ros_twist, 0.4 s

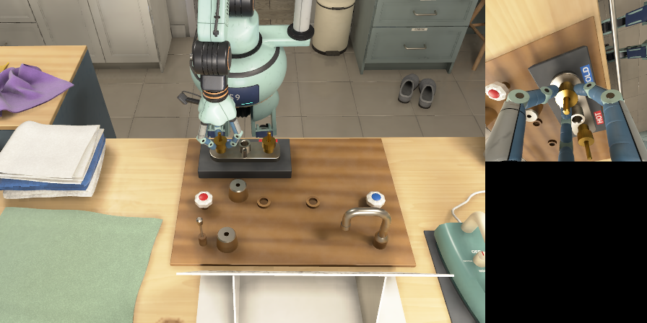R 408 -29 948, -1 0 -100, -64 77 1, 29, tips 0 -22 145, 21 11 146, -20 12 145. Base. Camera 1221 68 1738, -68 -3 -73, -2 100 -3

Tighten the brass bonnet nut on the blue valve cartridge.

twist: {linear: {x: 0.001, y: -0.002, z: -0.001}, angular: {x: -0.03, y: -0.01, z: -1.97}}
gripper: {position: 0.014}
thumb: {thumb_x: 0.000, thumb_y: 0.000, thumb_z: 0.000}
index: {index_x: -0.002, index_y: 0.001, index_z: 0.001}
middle: {middle_x: -0.003, middle_y: -0.001, middle_z: 0.001}
cmd_vel: {linear: {x: 0.000, y: 0.000}, angular: {z: 0.000}}
